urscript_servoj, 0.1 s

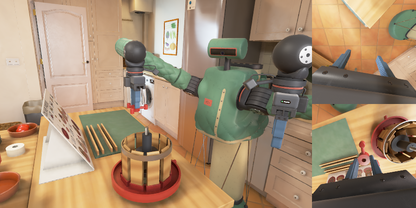R joints 121 24 -104 96 -62 87 -99, 740 22 250, -1 0 -100, 24 97 0, 33. L joints 123 76 -98 111 106 -109 -33, 614 512 261, 0 0 -100, -94 -34 0, 76. Torso joints 545. Base. Camera 1151 674 476, -60 -75 -28, -79 62 2
servoj([2.1164, 0.4228, -1.8112, 1.6755, -1.0819, 1.5218, -1.7219]) # right
rq_move(178) # right
servoj([2.1496, 1.3350, -1.7118, 1.9416, 1.8487, -1.9082, -0.5762]) # left
rq_move(78) # left
set_torso([0.545])
set_base([0.000, 0.000, 0.0000])

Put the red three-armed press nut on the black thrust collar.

servoj([2.1065, 0.3109, -1.7854, 1.5471, -1.0683, 1.5428, -1.7791]) # right
rq_move(252) # right
servoj([2.1505, 1.3345, -1.7111, 1.9415, 1.8500, -1.9090, -0.5752]) # left
set_torso([0.544])
set_base([0.000, 0.000, -0.0002])
